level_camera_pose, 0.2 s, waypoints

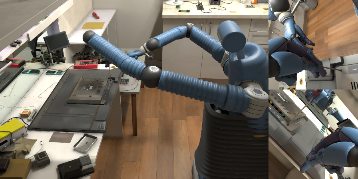R -61 866 1713, -35 94 -2, -94 -35 -4, 1, tips 16 30 144, 15 57 142, 6 35 82, -9 31 70. L -206 780 1602, -10 99 14, -89 -2 -45, 0, tips 17 -54 142, 24 -36 140, 5 -46 143, -9 -36 58. Camera 952, -1 52 85, 100 3 0
R485717678465594498406465496001t500500500i500500500m500500500r500500500 L448695651490599514411498455000t500500500i500500500m500500500r500500500

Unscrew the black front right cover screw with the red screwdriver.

R485716678465594498406465496002t499496500r500500499 L449695649488598513421498438000t501477492i494509495m499520489r500500501
